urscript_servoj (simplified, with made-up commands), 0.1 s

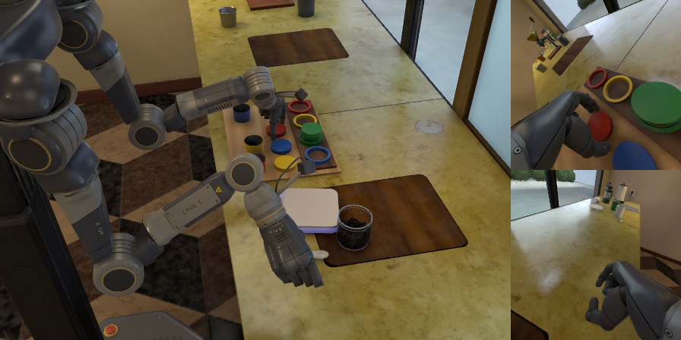R joints 16 15 -22 104 -31 -94 90, 501 -298 98, 41 5 -91, 9 -100 -1, 12, tips 17 28 106, 18 66 108, 6 43 75, -10 40 66, -21 39 59. L joints -4 24 3 79 -36 -88 65, 531 297 22, 0 0 -100, -38 -93 0, 65, tips 15 -7 124, 24 -85 125, 7 -89 125, -10 -40 66, -21 -40 59. Torso joints 703. Base. Camera 332 -929 887, 8 77 -63, 99 -14 -5
right: servoj([0.2845, 0.2566, -0.3856, 1.8079, -0.5491, -1.6322, 1.5794])
right: rq_move(224)
right: set_thumb([0.017, 0.028, 0.106])
right: set_index([0.018, 0.066, 0.108])
right: set_middle([0.006, 0.043, 0.075])
right: set_ring([-0.010, 0.040, 0.066])
right: set_little([-0.021, 0.039, 0.059])
left: servoj([-0.0696, 0.4210, 0.0519, 1.3832, -0.6213, -1.5397, 1.1390])
left: rq_move(84)
left: set_thumb([0.015, -0.007, 0.124])
left: set_index([0.024, -0.085, 0.125])
left: set_middle([0.007, -0.089, 0.125])
left: set_ring([-0.010, -0.040, 0.066])
left: set_little([-0.021, -0.040, 0.059])
set_torso([0.703])
set_base([0.000, 0.000, 0.0000])

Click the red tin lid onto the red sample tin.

right: rq_move(223)
right: set_index([0.018, 0.065, 0.108])
left: servoj([-0.0689, 0.4206, 0.0535, 1.3805, -0.6150, -1.5394, 1.1379])
left: rq_move(133)
left: set_thumb([0.015, -0.012, 0.124])
left: set_index([0.024, -0.079, 0.125])
left: set_middle([0.006, -0.084, 0.125])
left: set_ring([-0.010, -0.041, 0.065])
left: set_little([-0.022, -0.040, 0.058])
set_base([0.000, 0.000, 0.0001])
